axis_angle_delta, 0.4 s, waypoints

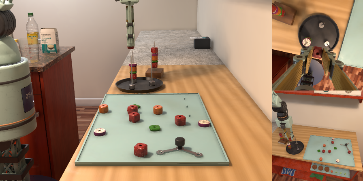R 629 8 1095, 0 -2 -100, 8 -100 2, 29. Base. Camera 744 -1412 1308, -7 95 -30, 100 6 -3

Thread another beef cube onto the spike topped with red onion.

position: 0.4 4.6 -0.7; rotation: 0.29 -0.04 -0.96 4.5; gripper: 2.6
base: 0.0 0.0 0.0
